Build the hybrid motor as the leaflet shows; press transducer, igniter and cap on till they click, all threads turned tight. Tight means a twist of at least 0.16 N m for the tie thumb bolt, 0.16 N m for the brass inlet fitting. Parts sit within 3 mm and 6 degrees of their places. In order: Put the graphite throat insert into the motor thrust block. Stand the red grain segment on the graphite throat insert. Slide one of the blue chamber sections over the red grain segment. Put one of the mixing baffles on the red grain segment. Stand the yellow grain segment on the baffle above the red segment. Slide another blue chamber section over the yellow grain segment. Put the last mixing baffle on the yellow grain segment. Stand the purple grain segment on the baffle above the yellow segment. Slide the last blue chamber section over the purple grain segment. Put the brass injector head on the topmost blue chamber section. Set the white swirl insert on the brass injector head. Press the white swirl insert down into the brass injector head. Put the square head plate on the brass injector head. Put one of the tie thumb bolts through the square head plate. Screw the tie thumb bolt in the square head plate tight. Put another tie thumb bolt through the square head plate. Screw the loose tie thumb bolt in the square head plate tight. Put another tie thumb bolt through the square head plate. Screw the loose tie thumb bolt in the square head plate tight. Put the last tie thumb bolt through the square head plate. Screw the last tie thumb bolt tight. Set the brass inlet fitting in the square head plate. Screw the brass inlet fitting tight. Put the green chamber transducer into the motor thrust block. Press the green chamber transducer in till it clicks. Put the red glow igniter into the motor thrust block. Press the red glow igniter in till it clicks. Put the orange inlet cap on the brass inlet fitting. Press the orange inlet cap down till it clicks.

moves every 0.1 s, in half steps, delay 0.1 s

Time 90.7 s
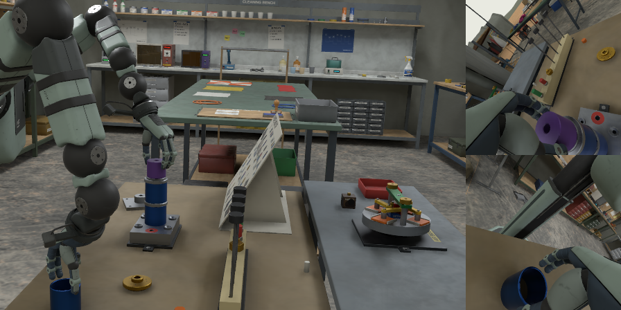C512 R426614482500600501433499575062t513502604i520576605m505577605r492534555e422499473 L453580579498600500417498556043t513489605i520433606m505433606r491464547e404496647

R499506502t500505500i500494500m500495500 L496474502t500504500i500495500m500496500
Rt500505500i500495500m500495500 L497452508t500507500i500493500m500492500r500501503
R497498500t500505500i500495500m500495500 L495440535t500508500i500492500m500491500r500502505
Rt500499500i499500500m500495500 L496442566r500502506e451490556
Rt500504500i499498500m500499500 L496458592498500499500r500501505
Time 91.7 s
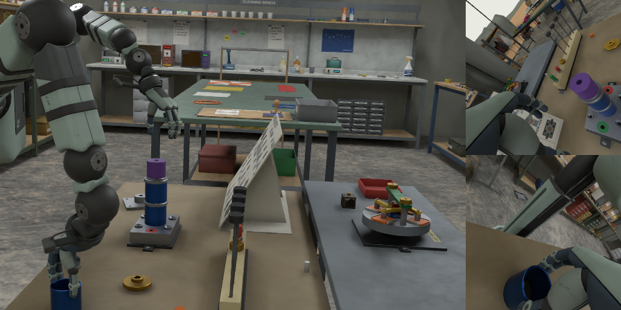C512 R426616482500600501433499575048t513509605i520569605m505570606r492534553e423501472 L453566605499600499417499556062t513498605i520424606m505423606r491466555e384496668

Rr500500498 L497536584
Ri499492499r500500498 L497542564e486538530
L497538536503500500500
R499496502m500493499r500500498 L498530516
R501476506501502498500 L496516505
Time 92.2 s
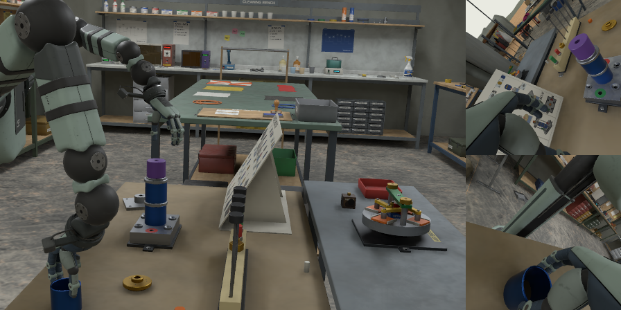C512 R426616482500600501433499575048t513508604i520568605m505569605r492534550e423501472 L453574626499600499418500557062t513498605i520424606m505423606r491466555e377505677

R503454515500506500500
R509438540500506500500r500501499
R513430564500506500500
R518430581500506500500e466456517 L499500502
R520436585500506500500
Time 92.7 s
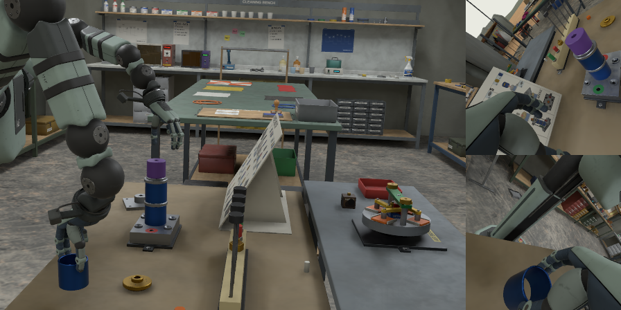C512 R428606488500600501436499577048t513508604i520568605m506569605r492535548e418491475 L453577627499600500418499557062t513498605i520424606m505423606r491466555e378505678

R521442586500506500500r500501499
R523442587500506500500
R523444587502506501500
R522446589502506501500
R523448590501506498500
